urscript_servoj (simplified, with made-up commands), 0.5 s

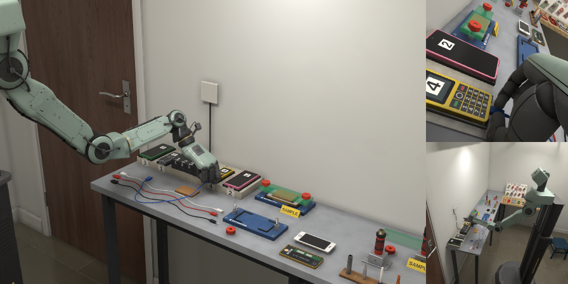R joints 22 34 62 -39 -89 92, 635 -367 834, 12 -9 -99, -39 -92 3, 0, tips 20 43 129, 24 68 132, 8 54 75, -14 52 67. Torso joints 653. Base. Camera -976 -1083 1728, 85 37 -38, 40 -92 0
servoj([0.3853, 0.5990, 1.0808, -0.6821, -1.5518, 1.6043])
rq_move(255)
set_thumb([0.020, 0.043, 0.129])
set_index([0.024, 0.068, 0.132])
set_middle([0.008, 0.054, 0.075])
set_ring([-0.014, 0.052, 0.067])
set_torso([0.653])
set_base([0.000, 0.000, 0.0000])

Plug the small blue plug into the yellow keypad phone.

servoj([0.3859, 0.5883, 1.1121, -0.6804, -1.5619, 1.5880])
rq_move(249)
set_thumb([0.021, 0.039, 0.129])
set_index([0.024, 0.072, 0.132])
set_middle([0.008, 0.054, 0.076])
set_ring([-0.014, 0.052, 0.068])
set_base([0.000, 0.000, -0.0002])
